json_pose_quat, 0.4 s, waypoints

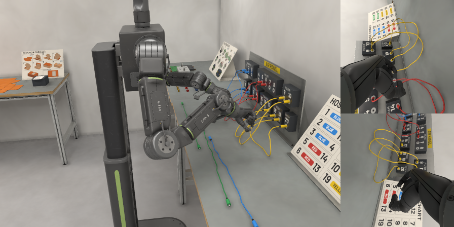R 459 -189 164, 55 -38 -75, 60 80 4, 13, tips 14 22 91, 14 57 91, 6 37 62, -8 34 55, -18 32 51. L 463 188 132, 57 36 -74, -57 82 -4, 13, tips 14 -21 91, 14 -58 92, 6 -36 62, -8 -33 55, -18 -33 50. Base. Camera 47 -1218 687, 7 92 -38, 99 -10 -5
{"right": {"position": [0.459, -0.189, 0.164], "rotation": [0.344, 0.305, 0.883, -0.095], "gripper": 0.013, "thumb": [0.014, 0.022, 0.091], "index": [0.014, 0.057, 0.091], "middle": [0.006, 0.037, 0.062], "ring": [-0.008, 0.034, 0.055], "little": [-0.018, 0.032, 0.051]}, "left": {"position": [0.463, 0.188, 0.132], "rotation": [0.349, -0.286, 0.888, 0.089], "gripper": 0.013, "thumb": [0.014, -0.021, 0.091], "index": [0.014, -0.058, 0.092], "middle": [0.006, -0.036, 0.062], "ring": [-0.008, -0.033, 0.055], "little": [-0.018, -0.033, 0.050]}, "base": [0.000, 0.000, 0.000]}

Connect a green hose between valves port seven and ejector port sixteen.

{"right": {"position": [0.451, -0.304, 0.107], "rotation": [0.333, 0.516, 0.764, -0.198], "thumb": [0.015, 0.021, 0.091], "little": [-0.017, 0.032, 0.051]}, "left": {"position": [0.463, 0.190, 0.097], "rotation": [0.341, -0.481, 0.787, 0.182], "thumb": [0.014, -0.021, 0.090], "little": [-0.018, -0.033, 0.051]}}
